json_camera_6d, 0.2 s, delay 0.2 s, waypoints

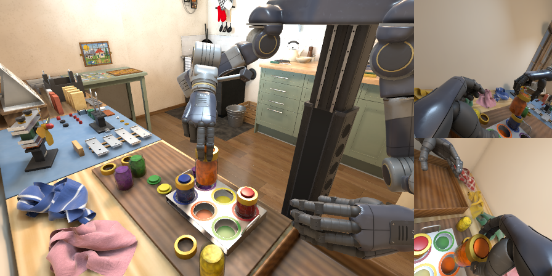R 0 29 534, -2 91 42, -9 41 -91, 50, tips 14 14 124, 24 78 126, 6 78 125, -10 43 56, -22 41 51. L 190 118 389, -60 0 80, 80 3 60, 77, tips 15 -1 124, 21 -93 126, 4 -92 125, -13 -93 122, -28 -94 107. Base. Camera 524, 0 -88 -47
{"right": {"position": [0.000, 0.029, 0.534], "rotation": [0.996, 0.053, -0.078, -0.093, 0.413, -0.906], "gripper": 0.050, "thumb": [0.014, 0.014, 0.124], "index": [0.024, 0.078, 0.126], "middle": [0.006, 0.078, 0.125], "ring": [-0.010, 0.043, 0.056], "little": [-0.022, 0.041, 0.051]}, "left": {"position": [0.190, 0.118, 0.389], "rotation": [0.025, -0.999, 0.023, 0.803, 0.034, 0.596], "gripper": 0.077, "thumb": [0.015, -0.001, 0.124], "index": [0.021, -0.093, 0.126], "middle": [0.004, -0.092, 0.125], "ring": [-0.013, -0.093, 0.122], "little": [-0.028, -0.094, 0.107]}, "base": [0.000, 0.000, 0.000]}

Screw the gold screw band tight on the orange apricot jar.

{"right": {"position": [0.050, 0.032, 0.529], "rotation": [0.817, -0.141, 0.560, 0.576, 0.251, -0.778], "gripper": 0.036, "thumb": [0.017, 0.049, 0.116], "index": [0.022, 0.059, 0.122], "middle": [0.006, 0.061, 0.120], "ring": [-0.010, 0.043, 0.056], "little": [-0.021, 0.041, 0.051]}, "left": {"position": [0.189, 0.118, 0.388], "rotation": [0.025, -0.999, 0.024, 0.803, 0.034, 0.596], "gripper": 0.076, "thumb": [0.015, -0.001, 0.124], "index": [0.021, -0.093, 0.125], "middle": [0.004, -0.092, 0.125], "ring": [-0.013, -0.092, 0.122], "little": [-0.027, -0.094, 0.108]}, "base": [0.000, 0.000, 0.000]}
